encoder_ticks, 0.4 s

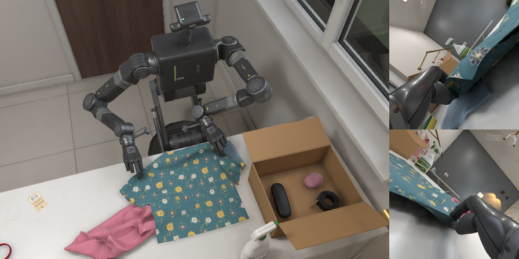R joints -4 51 5 127 -164 39 -148, 498 -345 29, 63 -3 -77, 77 11 63, 0, tips 14 37 125, 24 50 126, 7 51 127, -10 43 56, -22 42 51. L joints 102 7 -123 118 18 -112 114, 495 38 30, 63 31 -72, -76 6 -64, 0, tips 12 -38 125, 24 -46 124, 7 -51 127, -10 -43 56, -22 -42 51. Torso joints 228. Camera 1321 -344 1401, -58 18 -80, 29 96 0
2007,2626,2107,3493,183,2492,360,0,14,37,125,24,50,126,7,51,127,-10,43,56,-22,42,51,3205,2130,650,3385,2251,776,3344,0,12,-38,125,24,-46,124,7,-51,127,-10,-43,56,-22,-42,51,228

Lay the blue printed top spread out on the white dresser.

2020,2633,2102,3491,191,2499,361,0,19,71,110,20,36,120,4,35,117,-10,42,58,-21,41,53,3213,2137,658,3390,2255,781,3335,0,19,-71,110,19,-35,118,5,-34,116,-10,-41,59,-21,-41,52,228
